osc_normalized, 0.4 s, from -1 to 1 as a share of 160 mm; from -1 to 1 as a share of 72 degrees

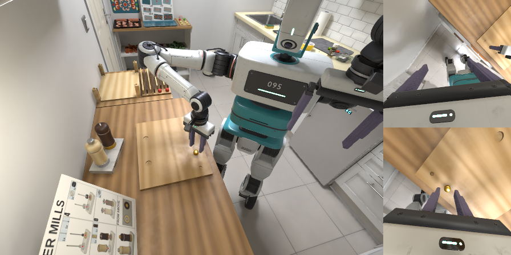R 311 -218 75, 0 0 -100, -24 -97 0, 45. L 345 140 382, 0 0 -100, 0 -100 0, 128. Base. Camera 790 -38 719, -64 -28 -71, -44 90 4

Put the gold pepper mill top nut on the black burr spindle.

[0.000, 0.000, -0.053, 0.000, 0.000, 0.000, 0.29, 0.000, 0.000, 0.000, 0.000, 0.000, 0.000, -1.00, 0.000, 0.000, 0.000]
